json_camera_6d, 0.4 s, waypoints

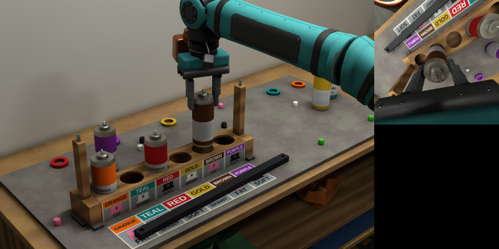R 38 -53 1333, 1 90 45, -94 15 -29, 50. Base. Camera 738, -1 -90 -44
{"arm": {"position": [0.038, -0.053, 1.333], "rotation": [0.330, 0.419, -0.846, -0.944, 0.153, -0.292], "gripper": 0.050}, "base": [0.000, 0.000, 0.000]}

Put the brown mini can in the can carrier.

{"arm": {"position": [0.037, -0.034, 1.343], "rotation": [0.329, 0.419, -0.846, -0.944, 0.153, -0.292], "gripper": 0.041}, "base": [0.000, 0.000, 0.000]}
